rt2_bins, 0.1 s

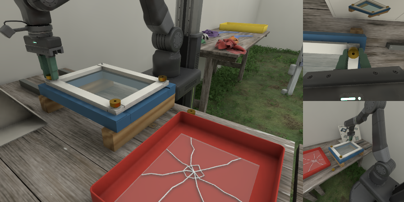R 609 -110 121, 0 0 -100, 13 -99 0, 25. Base. Camera 904 496 336, -73 -51 -46, -58 82 1

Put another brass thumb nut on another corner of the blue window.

0 128 128 128 129 128 84 255 128 128 128
